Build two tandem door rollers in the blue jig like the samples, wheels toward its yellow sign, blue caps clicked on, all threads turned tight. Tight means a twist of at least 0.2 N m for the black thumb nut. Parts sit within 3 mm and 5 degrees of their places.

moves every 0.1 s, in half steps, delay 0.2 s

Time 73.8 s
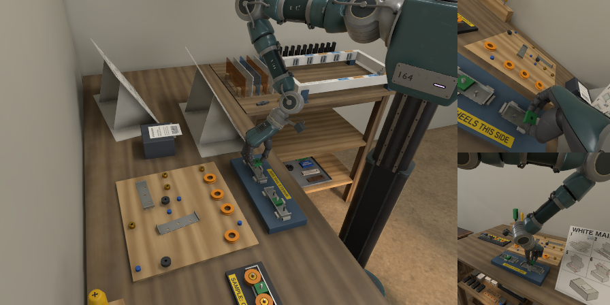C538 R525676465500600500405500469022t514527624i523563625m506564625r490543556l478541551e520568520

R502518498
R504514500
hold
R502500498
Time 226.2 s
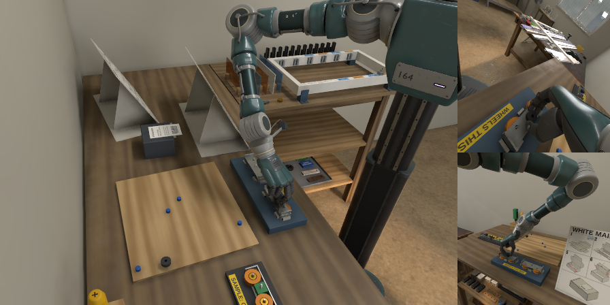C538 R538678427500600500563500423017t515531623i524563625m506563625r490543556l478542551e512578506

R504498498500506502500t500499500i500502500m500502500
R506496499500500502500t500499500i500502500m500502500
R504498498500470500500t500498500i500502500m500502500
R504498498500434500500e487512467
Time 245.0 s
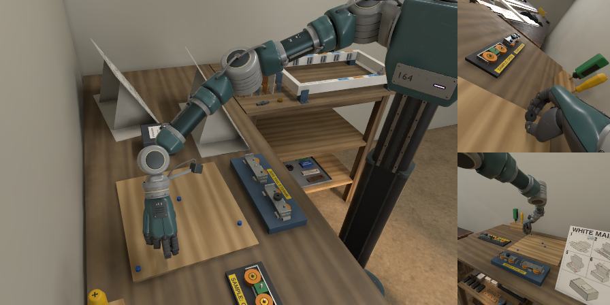C538 R468675383499600500537501407018t515530624i524564625m507563625r491540559l479540554e507589457

R584482612500398498500
R584492614500398498500r499501499l500501498
R586496614502398498500
R586498616502396498500e498478548
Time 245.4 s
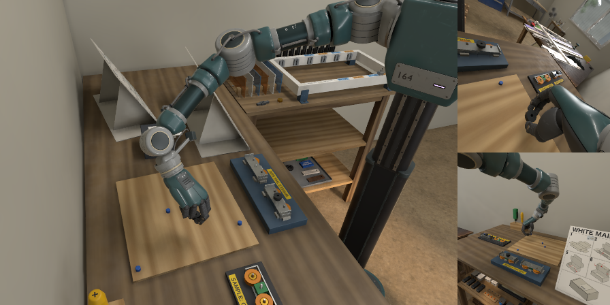C538 R485670407499600499592501461018t515530624i524564625m507563625r490541557l478541552e505583471

R584500616502396498500r500502499e498472546
R584500616502398498500
R584500614502398498500
R584498614502398498500
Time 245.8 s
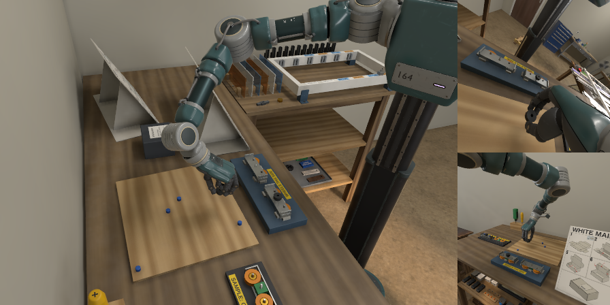C538 R499670428499600499597501524018t515530624i524564625m507563625r490542556l478542551e504577482

R580500612502398498500
R577500605502398498500e511484551
R568502591502402498500e511490539
R556502573502412498500e509494531
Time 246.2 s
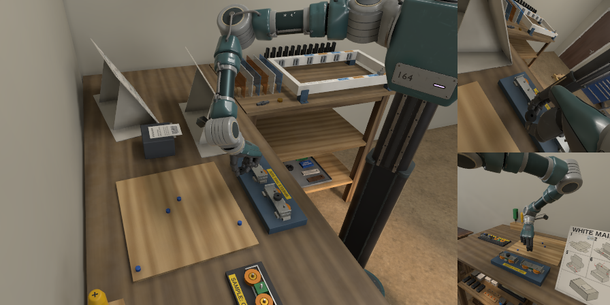C538 R515670450499600499558501582018t515530624i524564625m507563625r490543556l478542551e507574494

R539508552502432498500e506500519
R525514532500454500500
R513514515500474500500
R508508505t501509498i499494499m499496499
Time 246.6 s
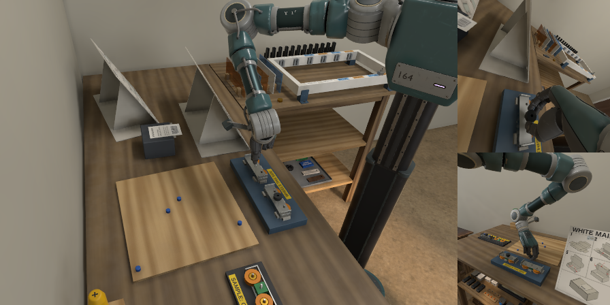C538 R525671464500600500502500600018t515530624i524564625m507563625r490543556l478542551e508574498

Rt501508498i499495499
hold
Rl500500501
hold
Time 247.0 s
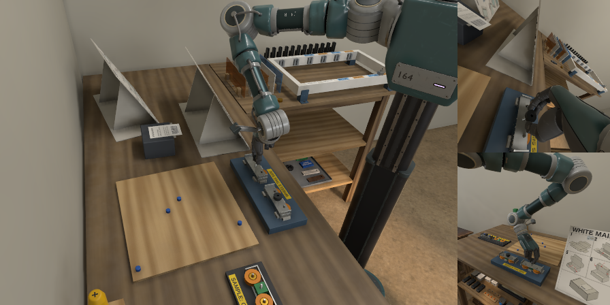C538 R526672465500600500498500600019t515530624i524564626m506562626r490543556l478542551e508574498

hold
R500502500
Rt501509498i499494498
R500502500
hold
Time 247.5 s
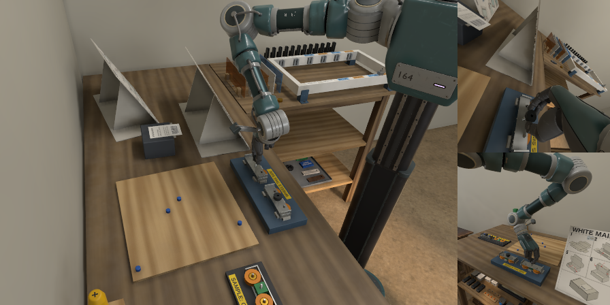C538 R525673465500600500498500600019t515530624i524564626m506562626r490543556l478542551e508574498

Rt501510497l500500499
hold
R504502500t501511497
R504508500m500496498
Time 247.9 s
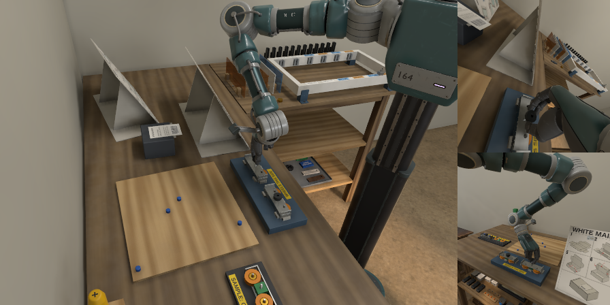C538 R525673465500600500498500600019t515529624i524564625m506562626r490543556l478542551e508574498

R502512500i499494498
R502510498
R502510498i499493498
R502512500t501511497m500495498
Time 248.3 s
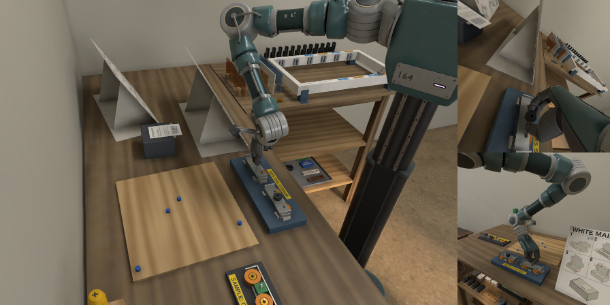C538 R525675465500600500498500600018t515530624i524564625m506562625r490543556l478542550e508575497

R502510500
hold
hold
hold
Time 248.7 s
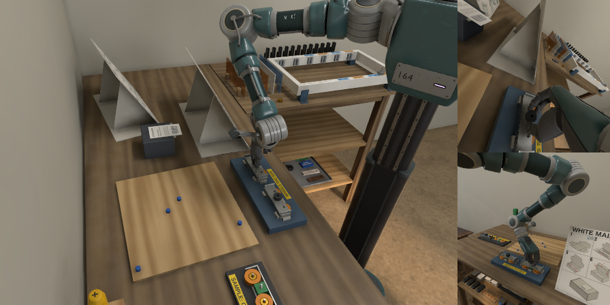C538 R525677465500600500498500600018t514530624i524564625m506562625r490543556l478542550e508576496

hold
R502500500500506500500
R502500500500514500500
R502500500500526502500
R502498500500540502500t502510498i499494499m500496499
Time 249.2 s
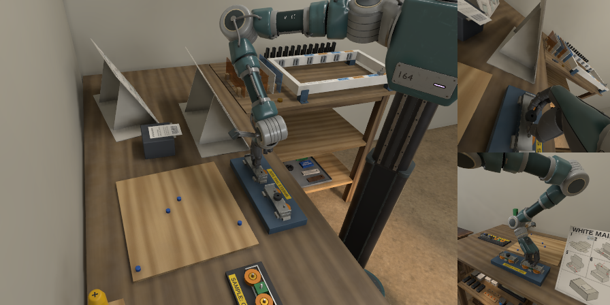C538 R525677465500600500502500600018t514530624i524563625m506562625r490543556l478542550e508576496

R502500500500566500500
R502502500500586500500t502509498
R502502500500598500500t501508498i499495498m501497498
R502500500500600500500t502505499i499496499m501497499r500500501l501500501
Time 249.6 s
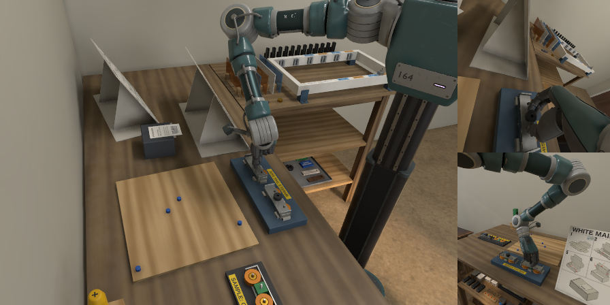C538 R525677465500600500536500593018t514530624i524564626m506563626r490543556l478542550e509575499

R502502500500602500500t502504499m500498499r500499502l501499502
R502502500500600500500i499497499r500499503l501499503
R502502500500600500500r500499503
R502502500500598500500l501499502
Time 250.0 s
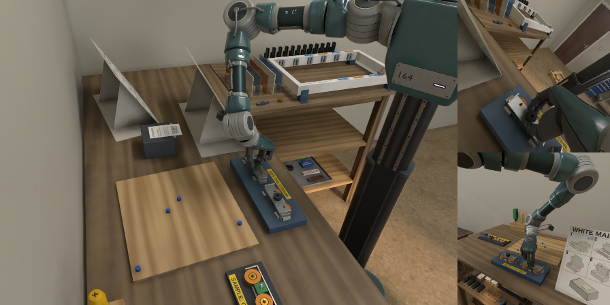C538 R525678465500600501592500539019t514529624i524563626m506563625r490542558l478541552e512572508

R502502502500584500500t503508499i499496499m500497499
R502500502498566502500t503510498i499494499m500495499r500500499l500500499
R504500500498538502500t503511497m500495498r500501498
R504502500500514500500t503509497r500501497l500501498
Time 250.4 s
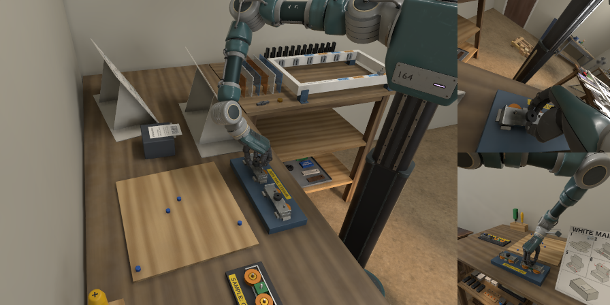C538 R525678465500600501599500485019t514530624i524564625m506563625r490542560l479540554e516568516

Rt502507498i499495498m500496498
Rt502505499i499496499m500498499
Rt502504499i499497499r499500500
R504498502500502500500t501501500i500499500m500499500r500500501
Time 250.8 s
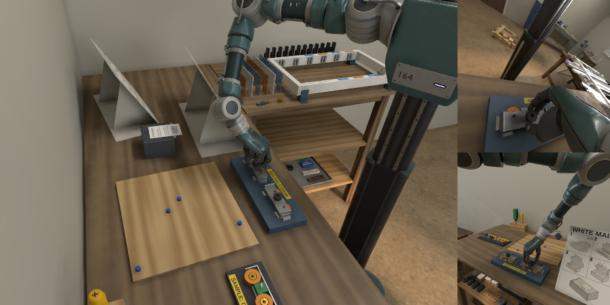C538 R525678465500600500597500474019t514529624i524564625m506563625r490543557l478541552e517567517

R504498502500506500500t500499500i500501500m500501500
R504496502500510500500
R504496502500502500500t500498500i500502500m500502500
R504496500498460502500t500498500i500503500m500502500
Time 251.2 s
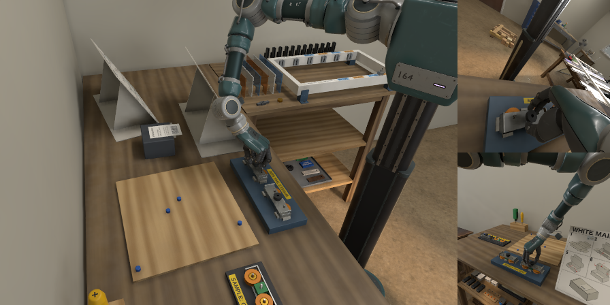C538 R525677466500600500595500469022t514528624i524565626m506565625r490543558l478541552e517567518

R504498498498412500500t500497500i500504500m500503500e474522457
R502498496500386500500t500498500i500503500
R500498496500382500500l500500501
R504500500500382500500i500501500m500501500r500499502
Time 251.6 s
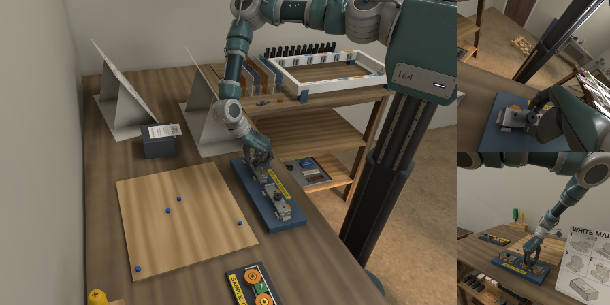C538 R525677465500600500596500528028t514525624i524569626m506568626r490543558l478541552e514570511

R504498500500382500500r500498504l501497503e477518446
R504498500502382502500t501499500i499500500m500501500r500500504l501497504
R504498498500382502500r499501504
R506500499500382500500r499500503l500501504
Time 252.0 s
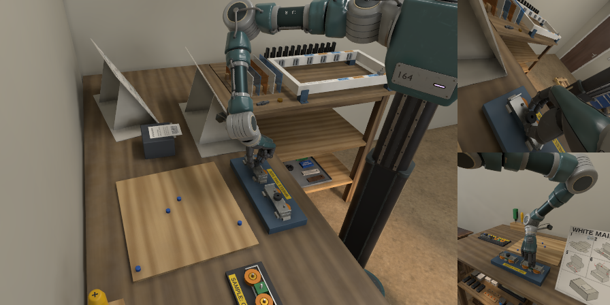C538 R525677465500600500553500585028t514525624i524569626m506568626r490541561l479539555e509574501

R504500500500386500500l500501503
R504498500500402500500e495504486
R504498500500424500500r500499501
R504498498500456502500l500500501
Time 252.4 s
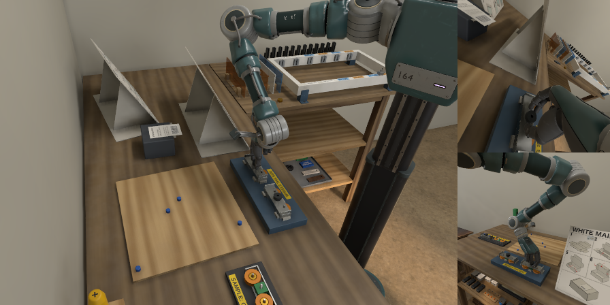C538 R525677465501600500478500598029t515525624i523569626m506569626r490541564l479539559e508577496

Rr500499501
Rr500500501
R502500500500500500500
hold
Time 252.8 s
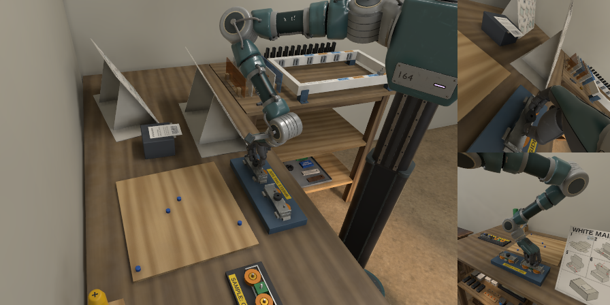C538 R526677465500600500459500591029t515525624i523569626m506569626r490540566l478539560e508577495

hold
R502500500500506500500t500502500i500496500m500497500
R502502498500514500500t500504500i500494500m500494500
R502502498500526500500
R502500500502542500500t500504501i500499500
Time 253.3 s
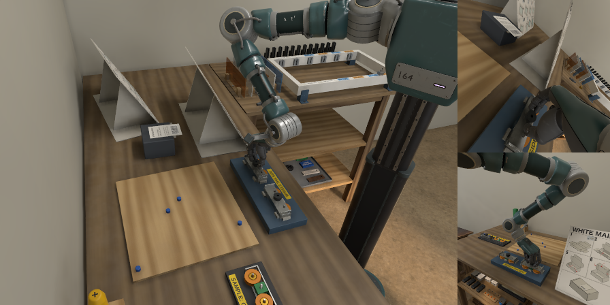C538 R525677465500600500463500593025t515526624i524566626m506566626r490541566l478539560e508577495

R502500500500568500500t500502500i500497499m500498499
R502500500500594502500t501511497i499493498m500494497r500500498l501500498
R502500500500606502500t502518493i499489496m500490495r500500497
R502500500500608500500t502515495i499491497m500492496l501501497
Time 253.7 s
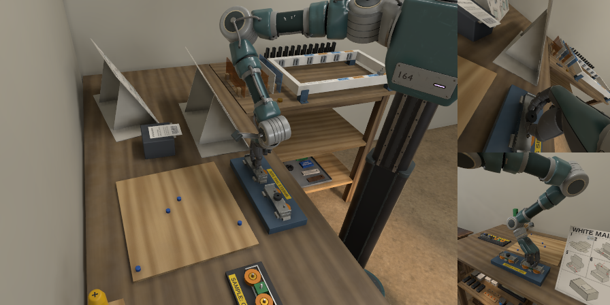C538 R525677465499600500517500599019t515530624i524563625m506564625r490541565l479539559e508577497

R502500500500608500500m499491497r500500497
R502500500500610500500t503516495i498491498r500500497l501500497
R502502500500610500500t503517495m499490497l500500498e516476544
R502502502500608500500m500491497r500500497l500500498
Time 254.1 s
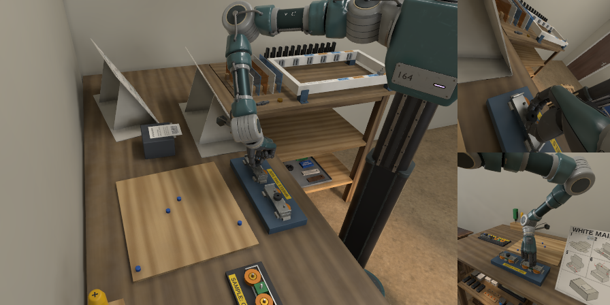C538 R525678465500600501581500558017t515530624i524562625m506562625r490541561l479540556e510574504

R502502502500608500500t502515496m500493498l500500498
R502502502498606500500t502513497i498493498m500494498r500501497l500501498
R500502502498590502500t502510497i499494498m500495498l500501498
R500502500500570502500t502508498i499495499m500496499r500501498l500501498
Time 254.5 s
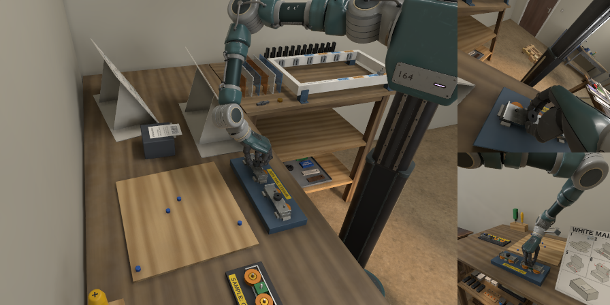C538 R525678465500600501600500495017t515530624i524562625m506562625r490541559l478540553e515569514

R502502500500540500500t502506499i499495499m500496499r500501498l500501498
Rt502505499i499495499m500496499r500501499
Rt501504499i499496499r500501500l501500500
R502502500500498502500t501503499m500497499r500500501l501500501
